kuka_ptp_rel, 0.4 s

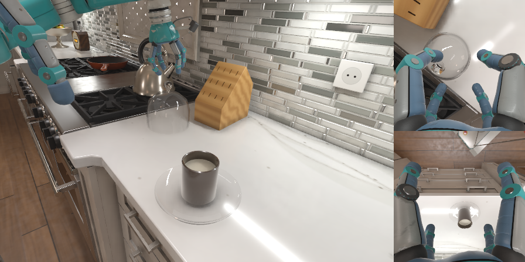R joints 125 27 -74 80 125 -97 -7, 352 38 1226, 0 0 -100, 0 100 0, 126, tips 0 -73 123, 72 0 123, 0 72 123, -72 0 123. L joints 87 104 -73 95 -79 91 -35, 414 557 1136, 18 9 -98, 68 -73 5, 67, tips 0 42 123, 39 0 123, 0 -39 123, -39 0 123. Torso joints 458. Camera 545 -127 1287, -5 88 -46, 100 8 5

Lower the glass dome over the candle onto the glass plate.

R: PTP_REL {A1 -0.02, A2 0.05, A3 0.00, A4 0.04, A5 0.00, A6 0.01, A7 -0.01}
L: PTP_REL {A1 -3.57, A2 3.07, A3 -1.38, A4 -4.42, A5 -0.08, A6 -1.36, A7 -8.04}
L: GRIP(50.9)
L: SET_thumb({thumb_x 0.0, thumb_y -8.0, thumb_z -1.1})
L: SET_index({index_x -12.0, index_y 0.0, index_z -1.9})
L: SET_middle({middle_x 0.0, middle_y 11.6, middle_z -2.8})
L: SET_ring({ring_x 11.8, ring_y 0.0, ring_z -1.9})
